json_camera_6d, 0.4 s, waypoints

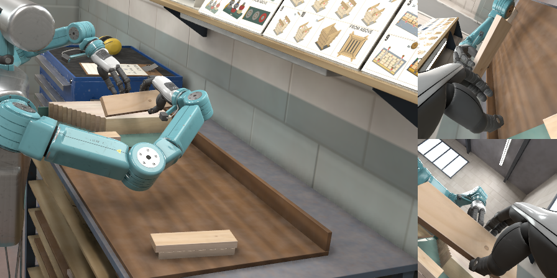R -179 -115 1885, -55 35 76, -31 -93 20, 51, tips 14 13 124, 21 79 125, 4 80 125. L -281 -149 1999, 32 87 37, -65 -9 76, 39, tips 15 -20 125, 21 -73 125, 4 -75 126. Base. Camera 696, 10 -95 -31
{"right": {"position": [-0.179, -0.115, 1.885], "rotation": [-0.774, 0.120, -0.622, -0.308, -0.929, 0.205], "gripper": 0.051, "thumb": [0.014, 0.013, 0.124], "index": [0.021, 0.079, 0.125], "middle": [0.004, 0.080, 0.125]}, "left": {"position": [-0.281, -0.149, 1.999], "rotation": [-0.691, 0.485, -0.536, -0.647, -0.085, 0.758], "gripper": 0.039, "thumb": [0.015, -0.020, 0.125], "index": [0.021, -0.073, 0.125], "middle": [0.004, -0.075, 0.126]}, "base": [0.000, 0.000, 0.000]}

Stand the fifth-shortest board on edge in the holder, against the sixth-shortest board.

{"right": {"position": [-0.179, -0.116, 1.885], "rotation": [-0.774, 0.120, -0.622, -0.308, -0.929, 0.205], "gripper": 0.037, "thumb": [0.019, 0.053, 0.112], "index": [0.020, 0.053, 0.119], "middle": [0.005, 0.064, 0.121]}, "left": {"position": [-0.252, -0.161, 1.913], "rotation": [-0.643, 0.454, -0.616, -0.595, 0.209, 0.776], "gripper": 0.040, "thumb": [0.015, -0.019, 0.125], "index": [0.021, -0.074, 0.126], "middle": [0.004, -0.074, 0.125]}, "base": [0.000, 0.000, 0.000]}
